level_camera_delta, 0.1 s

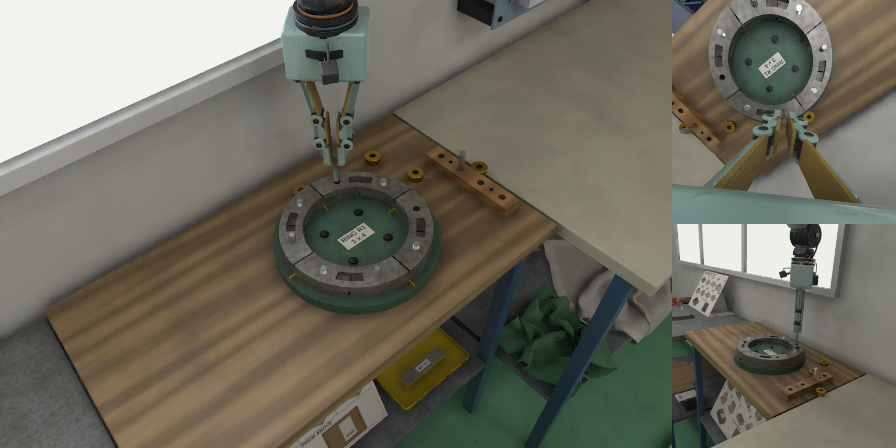R -33 636 740, 0 100 0, -99 0 10, 10. Base. Camera 1585, -4 74 67, 100 5 0

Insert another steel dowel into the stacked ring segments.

R501503501500500500490 B500500500
